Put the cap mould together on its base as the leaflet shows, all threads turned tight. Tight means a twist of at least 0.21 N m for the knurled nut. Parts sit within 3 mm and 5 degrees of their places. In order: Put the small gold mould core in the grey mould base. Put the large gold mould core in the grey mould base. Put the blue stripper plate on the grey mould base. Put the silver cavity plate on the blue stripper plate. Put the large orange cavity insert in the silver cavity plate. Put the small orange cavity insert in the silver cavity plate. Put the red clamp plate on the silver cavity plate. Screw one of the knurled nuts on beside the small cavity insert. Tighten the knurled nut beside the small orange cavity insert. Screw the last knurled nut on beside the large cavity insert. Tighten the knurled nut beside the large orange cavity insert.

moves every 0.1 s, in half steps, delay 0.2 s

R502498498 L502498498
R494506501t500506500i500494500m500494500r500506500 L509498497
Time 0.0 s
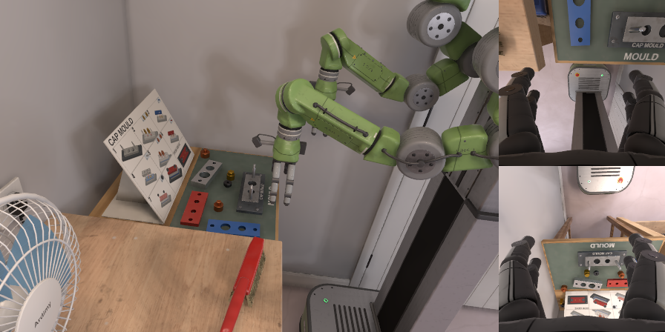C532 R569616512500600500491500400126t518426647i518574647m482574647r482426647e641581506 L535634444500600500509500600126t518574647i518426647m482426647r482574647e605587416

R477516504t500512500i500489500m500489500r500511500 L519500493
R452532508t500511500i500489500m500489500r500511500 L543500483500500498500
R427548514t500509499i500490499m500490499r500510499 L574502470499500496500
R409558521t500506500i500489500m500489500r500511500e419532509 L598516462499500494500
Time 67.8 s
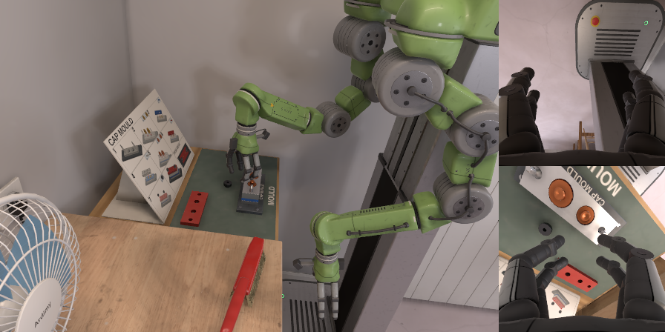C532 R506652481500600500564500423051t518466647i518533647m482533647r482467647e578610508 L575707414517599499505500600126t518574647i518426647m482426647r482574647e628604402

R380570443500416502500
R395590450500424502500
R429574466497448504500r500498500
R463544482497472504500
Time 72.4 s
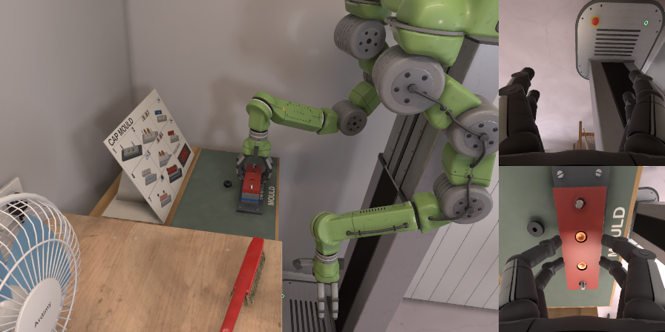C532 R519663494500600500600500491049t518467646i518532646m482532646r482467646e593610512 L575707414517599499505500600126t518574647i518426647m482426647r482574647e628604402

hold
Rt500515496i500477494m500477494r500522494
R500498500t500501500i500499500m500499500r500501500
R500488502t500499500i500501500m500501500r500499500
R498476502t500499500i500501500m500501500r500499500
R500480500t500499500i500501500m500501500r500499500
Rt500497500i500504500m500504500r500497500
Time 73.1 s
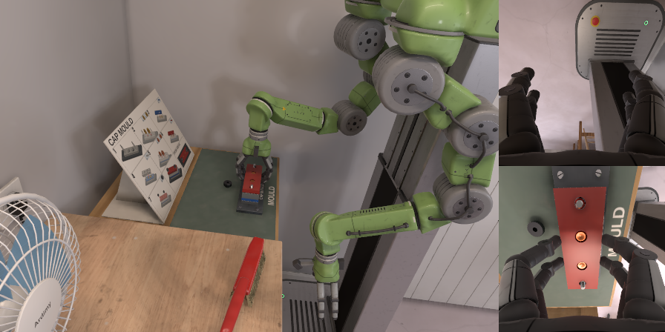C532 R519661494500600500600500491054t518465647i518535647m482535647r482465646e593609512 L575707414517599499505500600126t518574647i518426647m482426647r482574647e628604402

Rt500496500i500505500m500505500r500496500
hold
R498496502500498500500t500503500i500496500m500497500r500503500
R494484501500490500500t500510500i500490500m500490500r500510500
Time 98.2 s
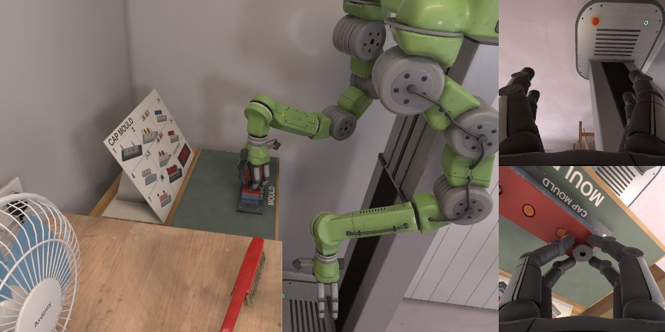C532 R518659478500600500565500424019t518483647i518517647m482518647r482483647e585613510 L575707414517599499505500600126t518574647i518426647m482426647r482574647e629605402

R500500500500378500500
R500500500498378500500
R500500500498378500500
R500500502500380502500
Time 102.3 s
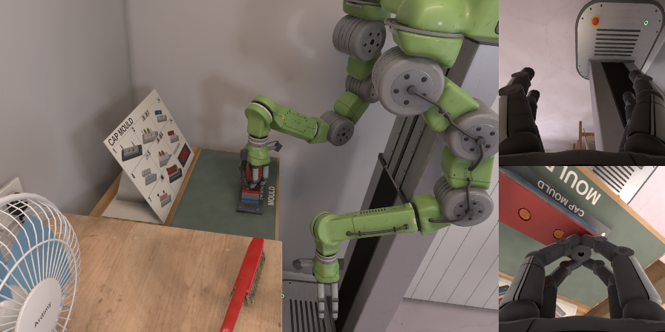C532 R518659477500600500541500409000t519491645i518506646m482507646r482494646e584619510 L575707414517599499505500600126t518574647i518426647m482426647r482574647e629605402

R501498504500624500500
R501498504500624500500e498500500
R501498504500622500500e502492500 Le498498500
R501498504500622500500
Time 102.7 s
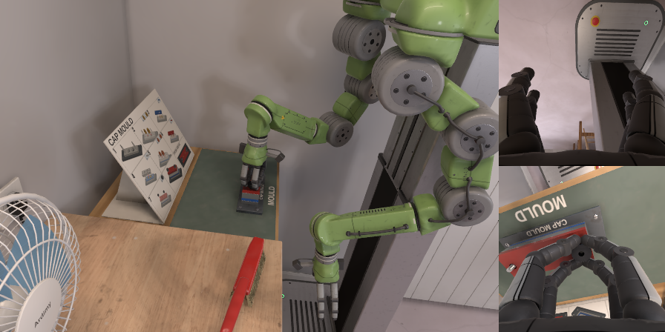C532 R518659477500600500454500411000t519492645i518506646m482507646r482494646e583620510 L575707414517599499505500600126t518574647i518426647m482426647r482574647e629605402

R501498504500622500500e500500500 Le500504500
R502498502500622500500
R502498502500622500500
R502498502500614500500
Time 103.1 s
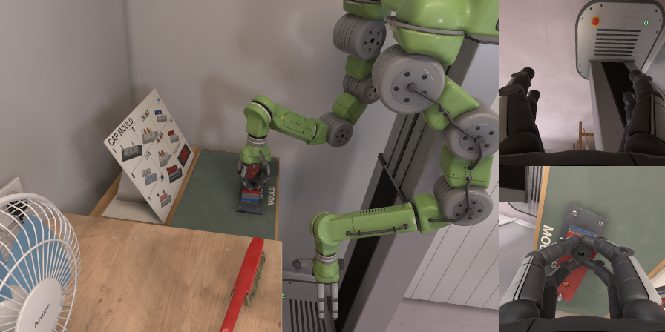C532 R518659477500600500402500480000t519491645i518506646m482506646r482494646e583620510 L575707414517599499505500600126t518574647i518426647m482426647r482574647e629605402

R502498502500574500500
hold
hold
Rt499504499i500489496m500489496r500510496
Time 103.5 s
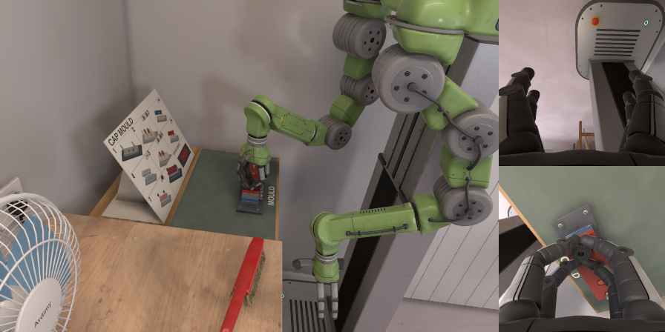C532 R518659478500600500415500553000t519491645i518506646m482506645r482494646e583622509 L575707414517599499505500600126t518574647i518426647m482426647r482574647e629605402

Rt499505498i500489495m500489495r500510495
R502498500500494500500t499502499i500494497m500494497r500506497
R502498500500488500500t499496500i500504499m500503499r500497499
R502498500500476500500t499493501i500510500m500510500r500491500
R502498500500462500500t499493502i500511501m500511501r500490501
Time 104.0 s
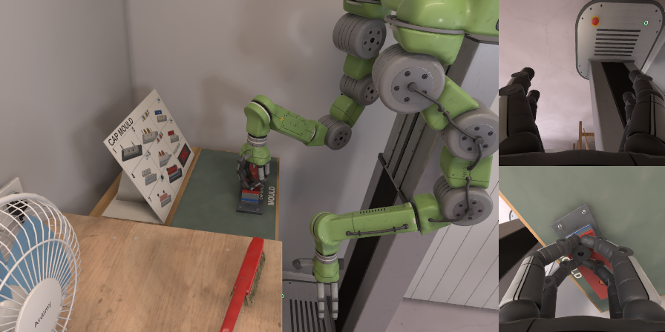C532 R518659478500600500415500553000t519491645i518506646m482506646r482493646e583622509 L575707414517599499505500600126t518574647i518426647m482426647r482574647e629605402

R502498500500428500500t499494501i500510501m500510501r500491501
R502500502500396500500t500497501i500505501m500504501
R500500502500382500500t500499500i500501500r500499500
R500500500500378500500t500501500i500499500m500499500
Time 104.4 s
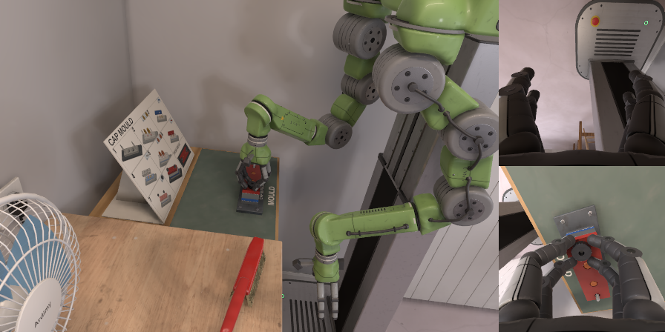C532 R518659477500600500403500524018t518483647i518517647m482517646r482483646e583621509 L575707414517599499505500600126t518574647i518426647m482426647r482574647e629605402

R500500500500378500500
R500500500500378500500r500501500
R500500502500378500500
R500500500500378500500
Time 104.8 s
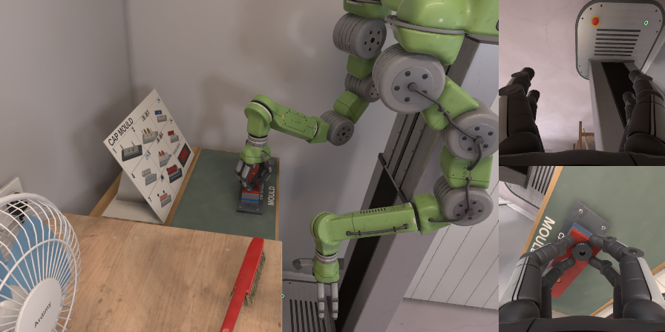C532 R518659478500600500420500440019t518482647i518518647m482518647r482482647e584618510 L575707414517599499505500600126t518574647i518426647m482426647r482574647e629605402

R500500500500378500500
R500500500500378500500
R500500502500378500500
R500498500500378500500
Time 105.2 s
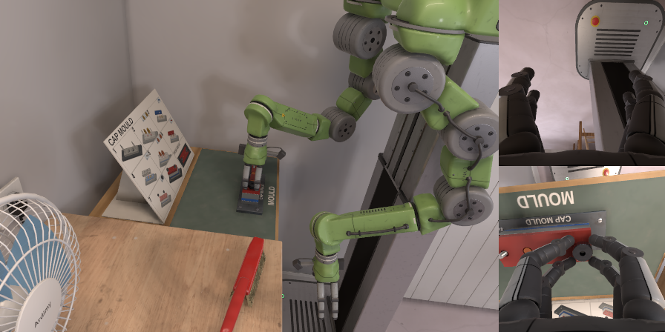C532 R518659478500600500497500400019t518483647i518518647m482517647r482483647e585615510 L575707414517599499505500600126t518574647i518426647m482426647r482574647e629605402

R500498500500378500500
R502500500500378500500
R500500502500378500500
R500500500500378500500
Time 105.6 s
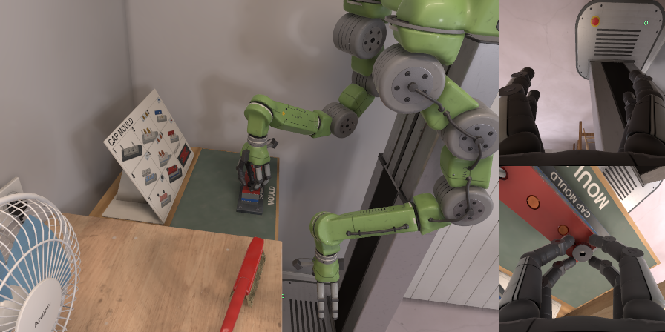C532 R518659477500600500576500435019t518483647i518518647m482517647r482483647e585611511 L575707414517599499505500600126t518574647i518426647m482426647r482574647e629605402

R500500500500378500500
R500500500498378500500
R500500502498378500500
R502500500500378502500
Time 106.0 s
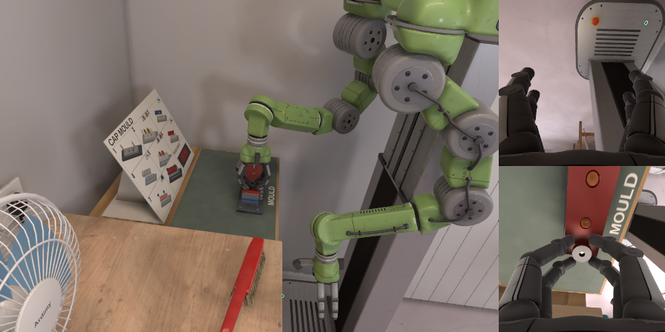C532 R518659477500600500598499519019t518483647i518518647m482517647r482483647e586607511 L575707414517599499505500600126t518574647i518426647m482426647r482574647e629605402

R500498500500378502500
R500500500500378500500
R500500502500378500500e500498500
R500500500500378500500
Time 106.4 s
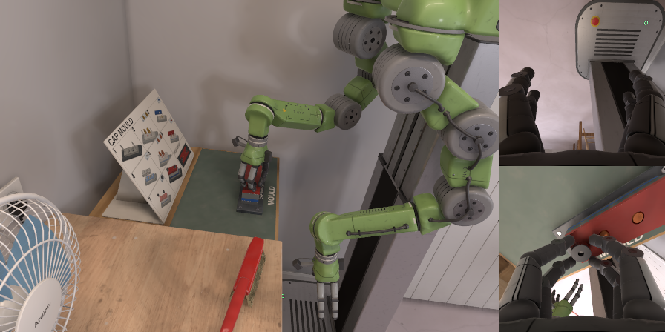C532 R518659477500600500546500589019t518483647i518518647m482517647r482483647e587603511 L575707414517599499505500600126t518574647i518426647m482426647r482574647e629605402

R500498500500378500500e500500500
R500498500500386500500e500502500 Le494492501
R500500502500428500500
R500500502500474500500
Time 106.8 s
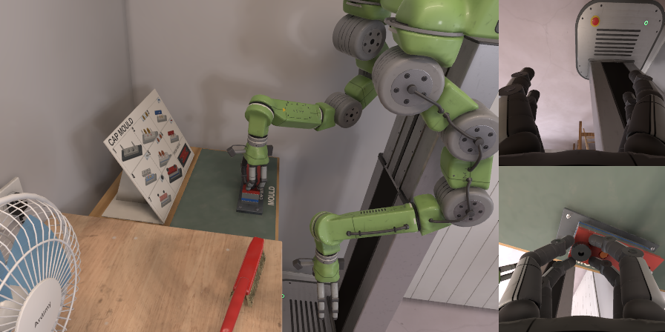C532 R518659478500600500460500592019t518483647i518518647m482517647r482483647e586602511 L575707414517599499505500600126t518574647i518426647m482426647r482574647e629606402

hold
R500500500498500500500
hold
R500500500500500500500
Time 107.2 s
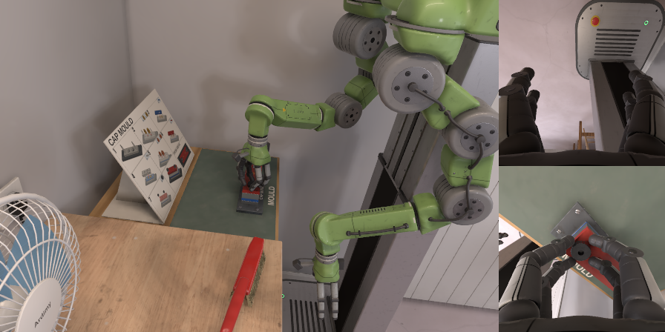C532 R518659478500600500433500574019t518483647i518518647m482517647r482483647e587603511 L575707414517599499505500600126t518574647i518426647m482426647r482574647e629605402

Rt500504500i500497500m500497500r500503500
R500498500500504500500t500506500i500494500m500495500r500505500
R500498500500508500500t500506500m500495500r500505500
R500500500500514500500t500500499i500494500m500495500r500505500
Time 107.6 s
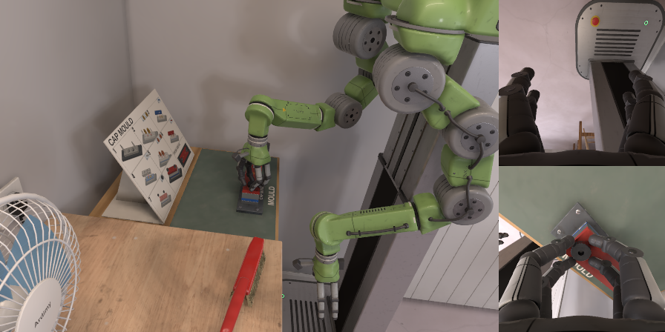C532 R518659478500600500433500574018t518484647i518517647m482517647r482483647e587603511 L575707414517599499505500600126t518574647i518426647m482426647r482574647e629605402

R500500500500520500500t500499499i500494500m500495500r500505500
R500500502500528500500i500494500m500495500r500505500
R500500502500542500500i500500499m500495500r500501500
R500500500500572500500t500502499i500495497m500496498r500504498
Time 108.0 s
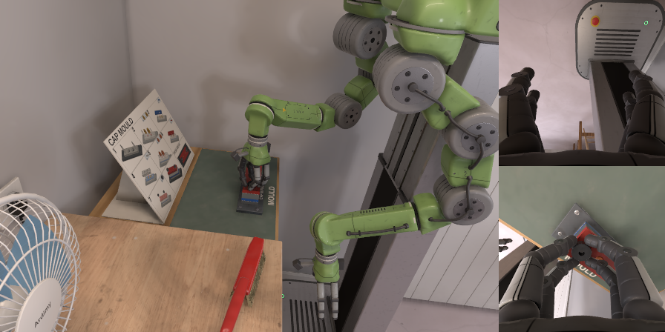C532 R518659477500600500440500580009t518486647i518511647m482511647r482489647e587603511 L575707414517599499505500600126t518574647i518426647m482426647r482574647e629605402

R500500500500602500500t500507497i500490495m500491495r500510495
R500500500500618500500t500511495i500484492m500486492r500516492
R500500500500620500500t500510496i500483492m500484492r500517492
R500498500500620500500i500485493m500486493r500516493
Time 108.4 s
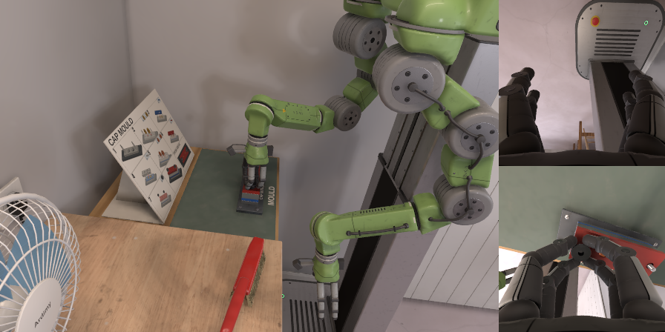C532 R518659478500600500487500599005t518487646i518508646m482508646r482491646e586606511 L575707414517599499505500600126t518574647i518426647m482426647r482574647e629605402

R498498500500620500500r500515493
R498498500500620500500
R498498502500620500500
R498498502500622500500
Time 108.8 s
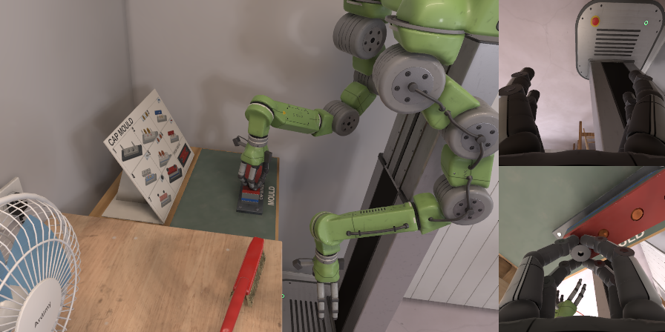C532 R518659477500600500568500573001t519489645i518506645m482507645r482492646e586610511 L575707414517599499505500600126t518574647i518426647m482426647r482574647e629605402

R498498502500622500500
R498498502500620500500
R497498504500620498500
R497498504500620498500
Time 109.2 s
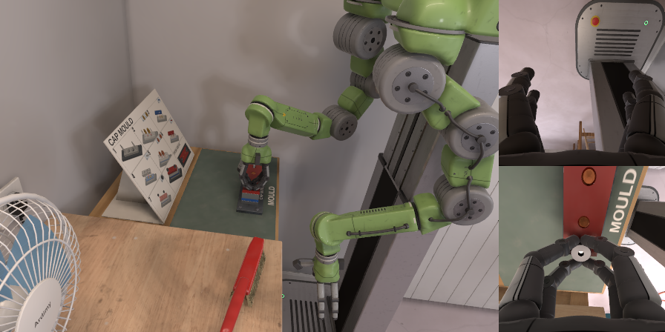C532 R518659477500600500600500493000t519490645i518506645m482507645r482493646e585614511 L575707414517599499505500600126t518574647i518426647m482426647r482574647e629605402

R499498504500622500500
R499498504502622500500
R499498504500620500500
R499498504500620500500
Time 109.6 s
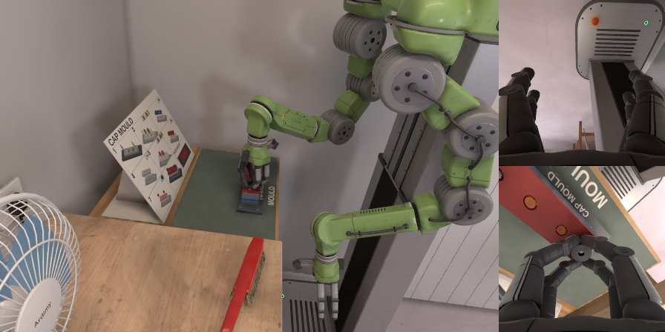C532 R518659477500600500558500418000t519490645i518506646m482507645r482493645e584618510 L575707414517599499505500600126t518574647i518426647m482426647r482574647e629605402

R499498504500620500500
R501498504500620500500
R501498504500622500500
R501498504500620500500
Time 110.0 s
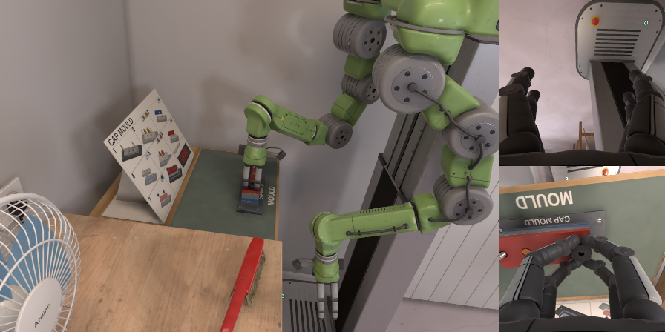C532 R518659477500600500474500403000t519490645i518506646m482507645r482493645e583622509 L575707414517599499505500600126t518574647i518426647m482426647r482574647e629605402

R502498502500620500500
R502498502500620500500
R502498502500622500500
R502498502500622500500
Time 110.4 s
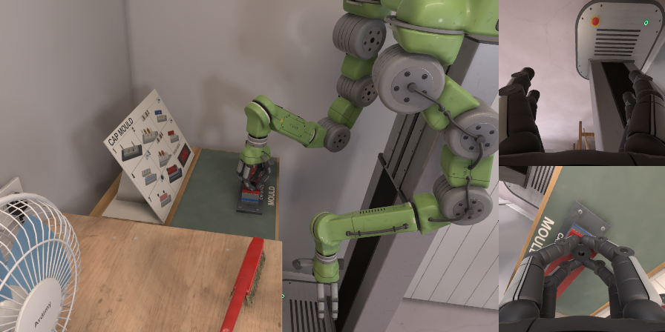C532 R518659477500600500409500459000t519490645i518506646m482507645r482493645e582624509 L575707414517599499505500600126t518574647i518426647m482426647r482574647e629605402

R502498502500612500500
R502498502500570500500
R502498502500528500500
hold
